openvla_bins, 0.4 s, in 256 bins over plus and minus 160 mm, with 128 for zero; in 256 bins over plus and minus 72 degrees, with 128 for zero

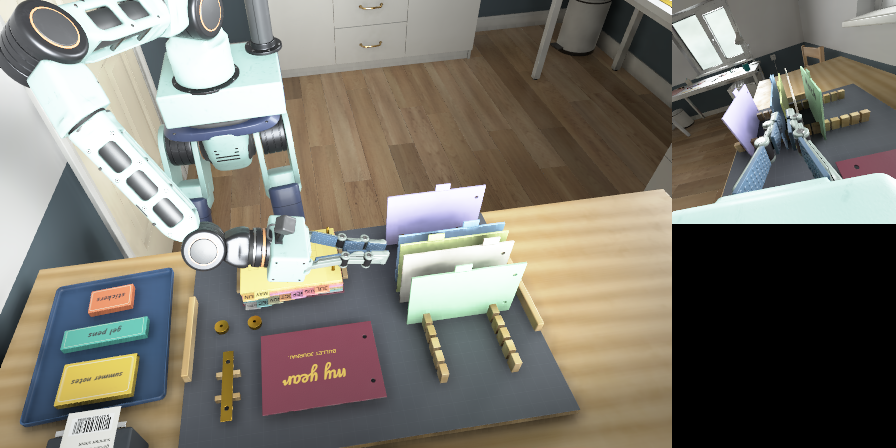R 66 47 787, 97 5 25, 14 73 -67, 11. Base. Camera 745, -5 -69 -72

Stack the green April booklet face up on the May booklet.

137 129 131 127 128 128 20 128 128 128
